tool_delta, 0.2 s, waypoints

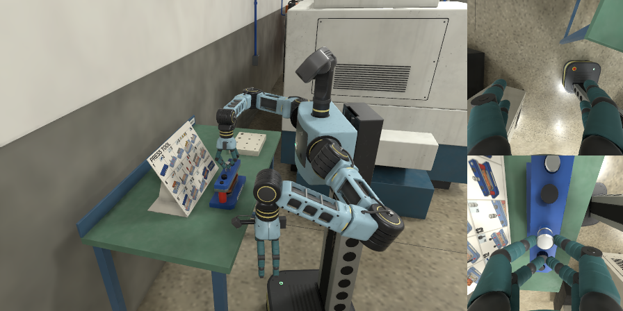R -48 712 1249, -1 100 -9, 99 0 -15, 21, tips 18 -18 132, 19 19 131, -19 9 128, -19 -9 128. L 71 657 656, 0 100 0, -1 0 100, 112, tips 19 66 131, 19 -66 131, -19 -66 131, -19 66 131. Base. Camera 1738, -1 47 88, 100 3 0

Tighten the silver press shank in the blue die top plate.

R504490500507499575484t500509497i500487496m500498499r500501500 L500500500500500500500 B500500500
